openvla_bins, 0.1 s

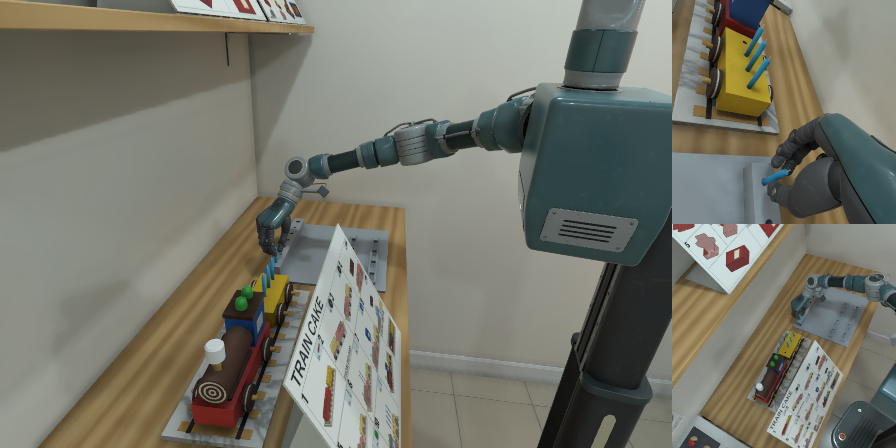R -163 69 1104, -6 92 38, -62 26 -74, 13, tips 15 33 125, 23 60 125, 6 60 125, -10 40 66, -21 39 60. Base. Camera 615, 3 -90 -43

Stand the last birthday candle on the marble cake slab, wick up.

128 128 128 128 128 128 34 128 128 128 128 128 128 128 128 128 128 128 128 128 128 128 128 128 128
